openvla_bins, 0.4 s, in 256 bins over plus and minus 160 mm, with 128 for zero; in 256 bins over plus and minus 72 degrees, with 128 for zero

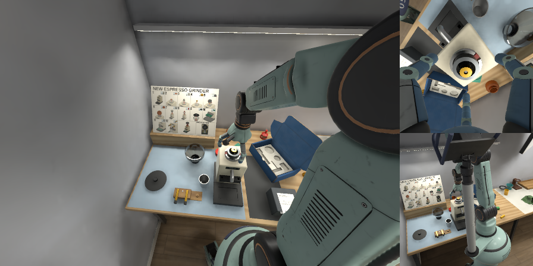R 160 72 618, 0 69 73, -21 -71 67, 117, tips 0 -67 147, 58 33 147, -58 33 147. Base. Camera 1557, 0 -69 -72

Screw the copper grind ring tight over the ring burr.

142 89 162 128 108 107 212 128 128 128 128 128 128 128 128 128 128 128 128
